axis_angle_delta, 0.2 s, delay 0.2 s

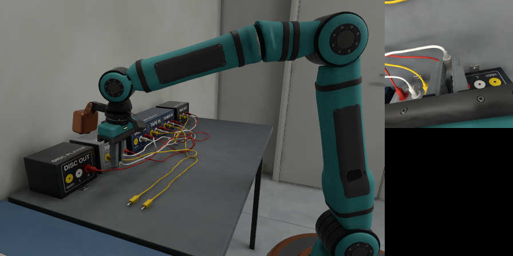R 746 150 884, 13 -2 -99, 13 99 -1, 12. Camera 361 769 1198, 24 -93 -29, -97 -25 1

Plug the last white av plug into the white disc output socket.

position: 0.9 0.9 0.0; rotation: 0.75 0.02 -0.67 0.2; gripper: 0.0
